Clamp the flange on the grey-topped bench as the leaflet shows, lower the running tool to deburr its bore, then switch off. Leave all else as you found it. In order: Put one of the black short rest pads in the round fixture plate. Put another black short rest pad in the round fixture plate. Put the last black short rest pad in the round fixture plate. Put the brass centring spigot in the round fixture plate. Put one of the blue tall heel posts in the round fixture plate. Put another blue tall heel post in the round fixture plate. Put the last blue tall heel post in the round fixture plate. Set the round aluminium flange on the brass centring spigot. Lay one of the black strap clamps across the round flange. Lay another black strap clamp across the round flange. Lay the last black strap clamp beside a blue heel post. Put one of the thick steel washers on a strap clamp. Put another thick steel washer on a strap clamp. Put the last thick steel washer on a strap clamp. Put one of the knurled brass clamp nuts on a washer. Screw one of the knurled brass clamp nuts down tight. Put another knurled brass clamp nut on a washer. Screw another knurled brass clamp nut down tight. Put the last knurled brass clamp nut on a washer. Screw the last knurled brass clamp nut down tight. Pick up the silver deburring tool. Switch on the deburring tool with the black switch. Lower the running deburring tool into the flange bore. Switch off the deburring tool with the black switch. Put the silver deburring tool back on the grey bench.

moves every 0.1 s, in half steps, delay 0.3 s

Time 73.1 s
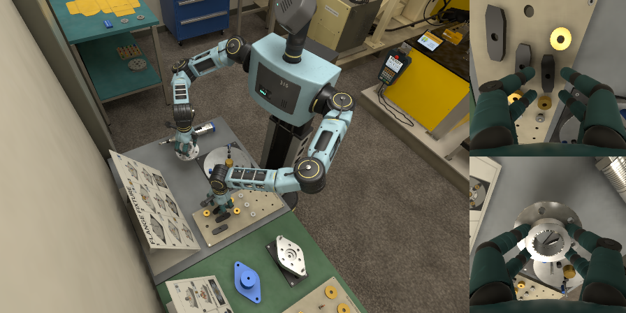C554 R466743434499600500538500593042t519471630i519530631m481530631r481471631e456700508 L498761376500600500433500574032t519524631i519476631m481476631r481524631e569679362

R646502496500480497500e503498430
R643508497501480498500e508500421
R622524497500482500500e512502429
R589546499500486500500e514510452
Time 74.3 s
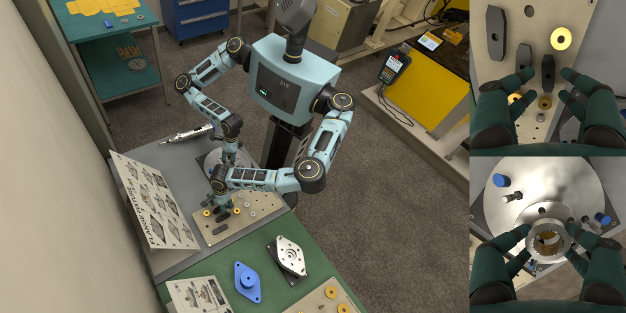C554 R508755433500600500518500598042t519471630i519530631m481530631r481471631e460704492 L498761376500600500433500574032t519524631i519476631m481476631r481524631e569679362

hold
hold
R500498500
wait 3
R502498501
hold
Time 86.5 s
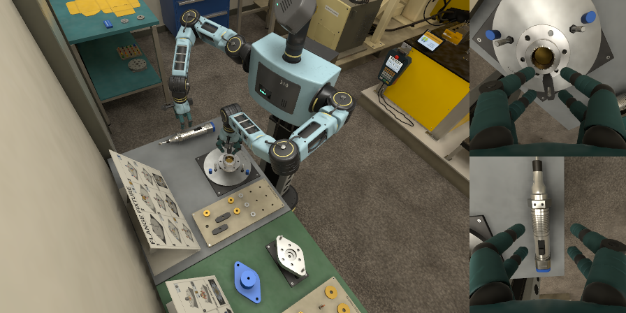C554 R452746479500600500458500591059t519462631i519538631m481537631r481462631e464664550 L506746433499600501402499522032t519524631i519476631m481476631r481524631e552675373

L494498360497544500500
L494500360499544502500
L494500360499544502500
L492500359499542502500
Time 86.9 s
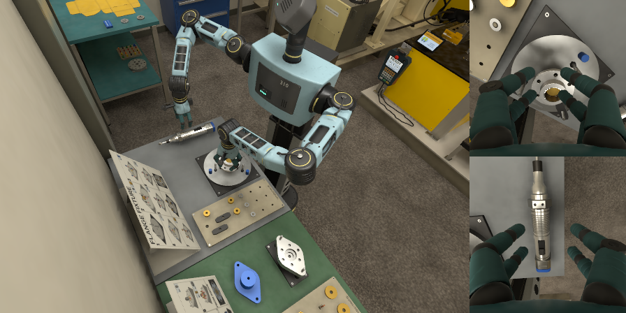C554 R452746479500600500458500591059t519462631i519538631m481537631r481462631e464664550 L505746412500600501410500543032t519524631i519476631m481476631r481524631e563672365

L492498359499542502500
L493504361500542500500
L493512361497544500500
L496534377497542500500
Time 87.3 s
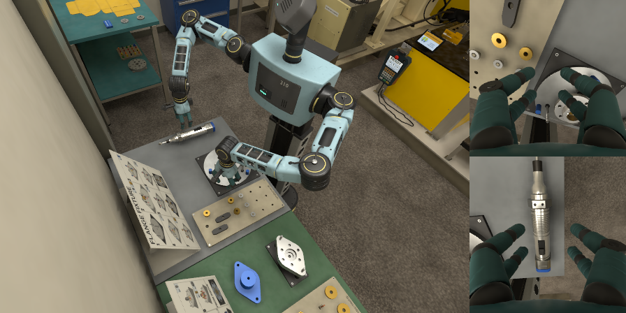C554 R452746479500600500458500591059t519462631i519538631m481537631r481462631e464664550 L503746391500600501422499562032t519524631i519476631m481476631r481524631e571671360

L496560401499540502500
L499580432499536502500
L500586459499532502500
L501572480499526502500
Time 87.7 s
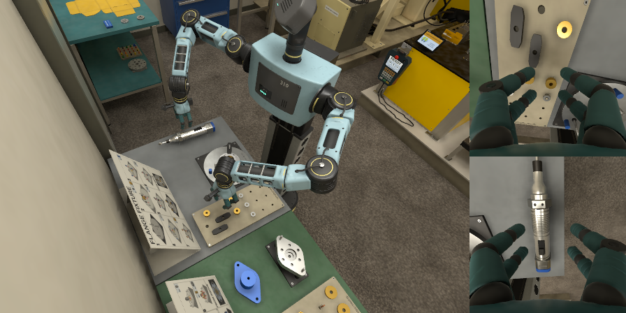C554 R452746479500600500458500591059t519462631i519538631m481537631r481462631e464664550 L502750371500600501437499578032t519524631i519476631m481476631r481524631e575672359

hold
L503522500
hold
hold
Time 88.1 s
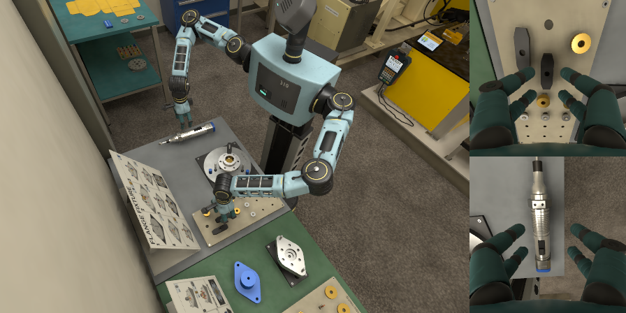C554 R452746479500600500458500591059t519462631i519538631m481537631r481462631e464664550 L502761366500600501450499586032t519524631i519476631m481476631r481524631e573678360

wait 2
L503508503t500499500i500504499m500503499r500497499
L502516504497500500500t500494499i500511497m500511497r500489497
L503520503t500498500i500505499m500504499r500496499
L503518503t500492498i500512497m500512497r500488497
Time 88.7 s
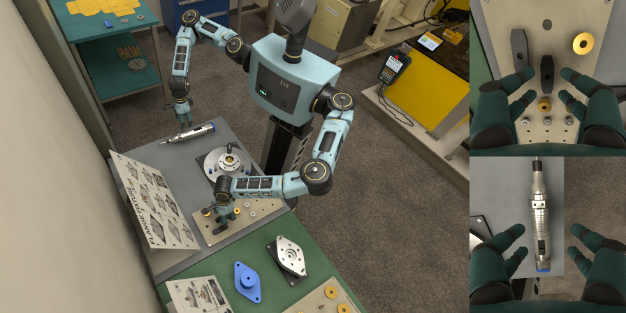C554 R452746479500600500458500591059t519462631i519538631m481537631r481462631e464664550 L502762366500600501451499587032t519524631i519476631m481476631r481524631e573678360

L503516503t500502501i500496502m500496502r500504502
L503514500t500502501r500505502
L503512500
L503510500
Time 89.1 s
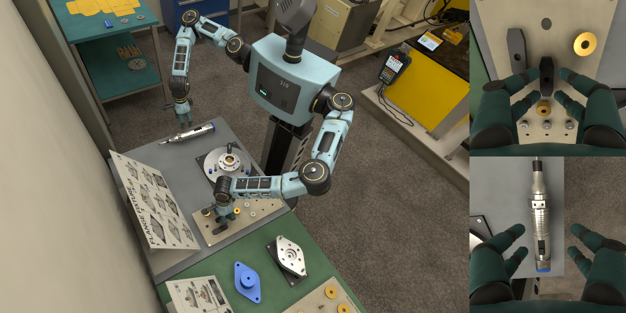C554 R452746479500600500458500591059t519462631i519538631m481537631r481462631e464664550 L502765366500600500451500587018t519519630i519485629m481484629r481515629e572680361

L503510503i500498500
L502510504
L502508504
hold
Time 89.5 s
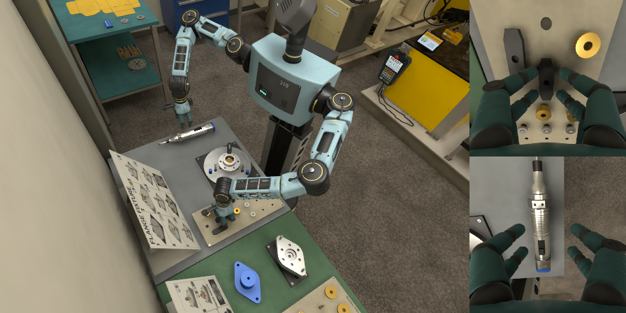C554 R452746479500600500458500591059t519462631i519538631m481537631r481462631e464664550 L502767366500600500451500587027t519522631i519479631m481479631r481521631e572681361

L502504501
hold
hold
Lt500495500i500505500m500505500r500496500
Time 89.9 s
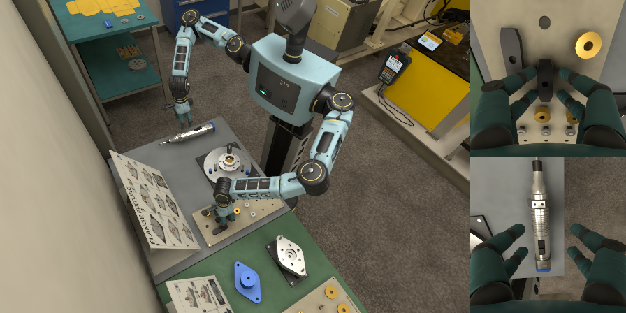C554 R452746479500600500458500591059t519462631i519538631m481537631r481462631e464664550 L502768367500600499451500587028t519522631i519478631m481478631r481521631e571681362

hold
Li500505500r500495500
Lt500495500i500505500m500505500r500495500
Lt500498500i500501500m500506500r500496500
Lt500499500i500502500m500502500r500499500
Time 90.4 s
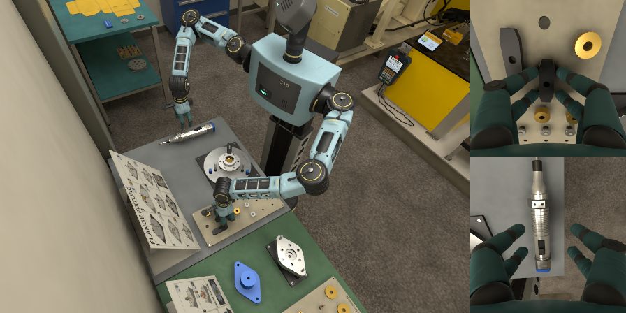C554 R452746479500600500458500591059t519462631i519538631m481537631r481462631e464664550 L502768367500600499451501587021t519518631i519481631m481480631r481518631e571681362

Lt500494497i500511496m500511496r500491496
Lt500488495i500520492m500520492r500482492
L503500500t500484493i500526488m500525488r500477489
L502484501m500524489
L503462503t500486494i500524489
L502432507
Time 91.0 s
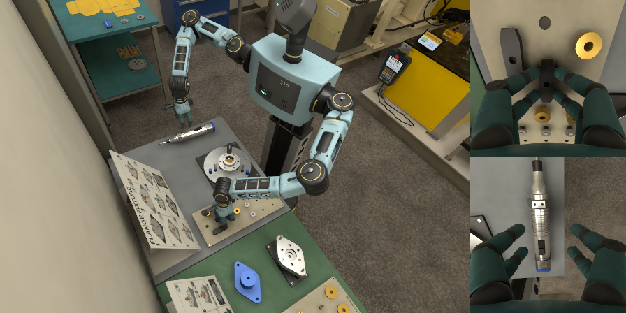C554 R452746479500600500458500591059t519462631i519538631m481537631r481462631e464664550 L502768367500600499451501587017t519515630i519483631m481482631r481515630e571681362

L501408514e506450487
L498394534
L492394556
L489418585
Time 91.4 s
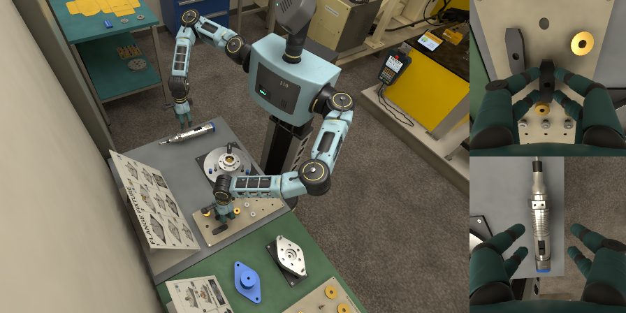C554 R451746479500600500458500591059t519462631i519538631m481537631r481462631e464664550 L501760367500600499451500587016t519515630i519483631m481483631r481515630e573677360

L485446609
L483472627
L481486635
L480494637
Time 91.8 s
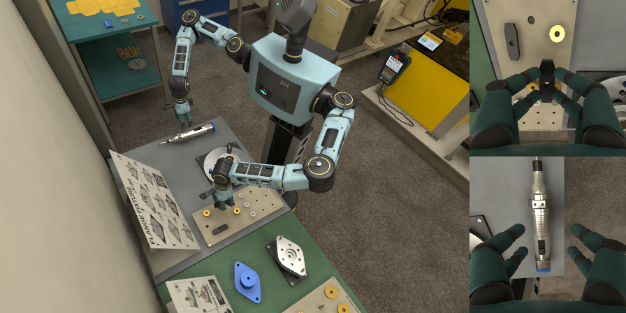C554 R452746479500600500458500591059t519462631i519538631m481537631r481462631e464664550 L500747378499600499451500587016t519515630i519483631m481483631r481515630e571670360

L482498638
L483500634
L484502629
L485506618
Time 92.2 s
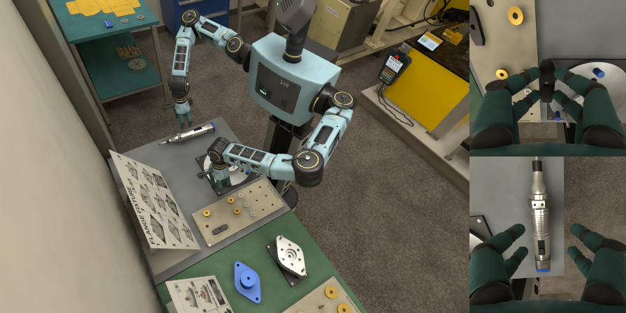C554 R452746479500600500458500591059t519462631i519538631m481537631r481462631e464664550 L496746398500600499451501587016t519515630i519483631m481483631r481515630e562671365

L487514603
L492524579
L496532551
L498526527
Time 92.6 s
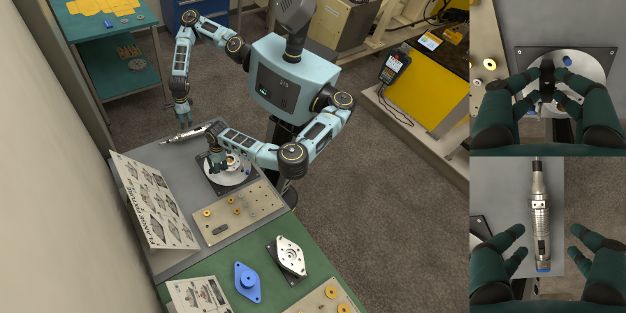C554 R452746479500600500458500591059t519462631i519538631m481537631r481462631e464664550 L493747417500600499451501587016t519515630i519483631m481483631r481515630e553673373

hold
L502506504500498500500
hold
hold
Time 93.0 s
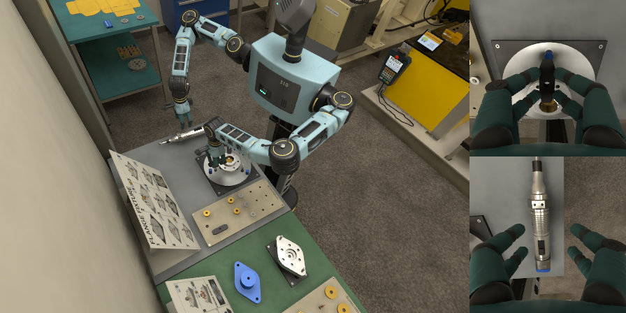C554 R452746479500600500458500591059t519462631i519538631m481537631r481462631e464664550 L492751423500600499451501587016t519515630i519483631m481483631r481515630e549675377

hold
L503500500502500501500
L503502500
L503508500
L502514501
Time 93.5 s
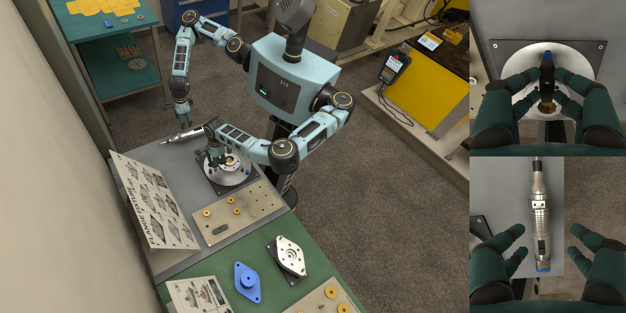C554 R452746479500600500458500591059t519462631i519538631m481537631r481462631e464664550 L492751424500600499450501587016t519515630i519483631m481483631r481515630e549676377

L502524501
L503532503
L503538500
L503538500
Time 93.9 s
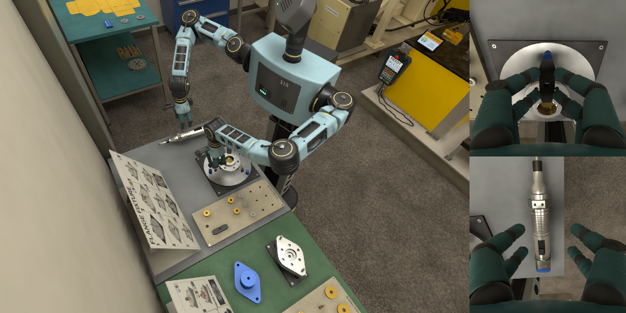C554 R452746479500600500458500591059t519462631i519538631m481537631r481462631e464664550 L492753424500600500450500587016t519515630i519483631m481483631r481515630e549677377

L503530500
hold
hold
hold
